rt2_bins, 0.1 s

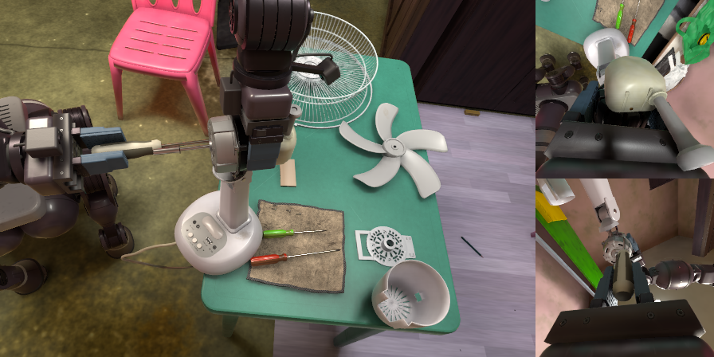R 461 337 1034, 22 98 -3, -96 22 16, 25. L 532 515 1053, 20 -12 -97, 96 -19 22, 74. Camera 788 368 1447, -42 30 -86, 43 90 10

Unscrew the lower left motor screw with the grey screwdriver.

0 129 128 128 137 169 128 255 128 128 128 128 128 128 79
